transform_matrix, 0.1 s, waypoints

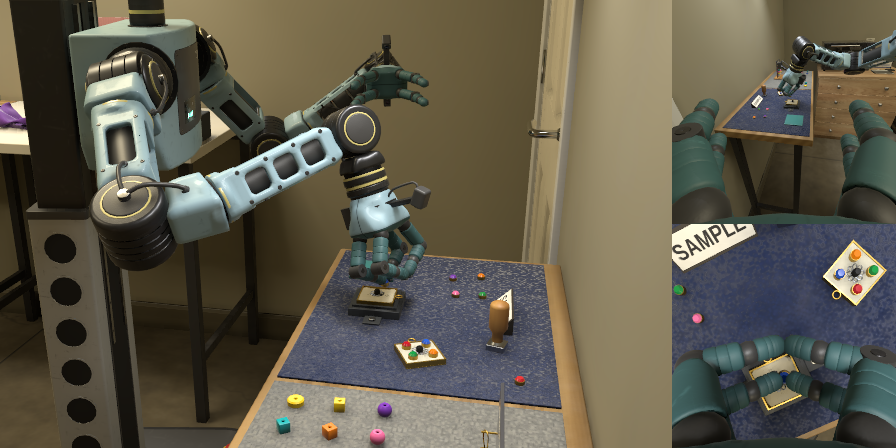R 469 -402 45, 30 -22 -93, -60 -80 0, 0, tips 19 -7 108, 19 7 108, -19 9 109, -19 -9 109. L 482 89 227, -1 -100 -7, -100 2 -4, 112, tips 19 66 131, 19 -66 131, -19 -66 131, -19 66 131. Camera 389 -1342 467, -1 94 -33, 100 1 0
right matrix: 0.744 -0.595 0.305 0.469 -0.552 -0.804 -0.223 -0.402 0.378 -0.002 -0.926 0.045; gripper: 0.000; thumb: 0.019 -0.007 0.108; index: 0.019 0.007 0.108; middle: -0.019 0.009 0.109; ring: -0.019 -0.009 0.109
left matrix: -0.041 -0.999 -0.013 0.482 -0.070 0.016 -0.997 0.089 0.997 -0.040 -0.071 0.227; gripper: 0.112; thumb: 0.019 0.066 0.131; index: 0.019 -0.066 0.131; middle: -0.019 -0.066 0.131; ring: -0.019 0.066 0.131

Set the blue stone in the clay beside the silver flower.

right matrix: 0.746 -0.592 0.304 0.470 -0.548 -0.806 -0.224 -0.404 0.378 0.000 -0.926 0.031; thumb: 0.019 -0.006 0.108; index: 0.019 0.007 0.107; middle: -0.019 0.006 0.107; ring: -0.019 -0.006 0.107
left matrix: -0.042 -0.999 -0.013 0.482 -0.069 0.016 -0.997 0.089 0.997 -0.041 -0.070 0.227
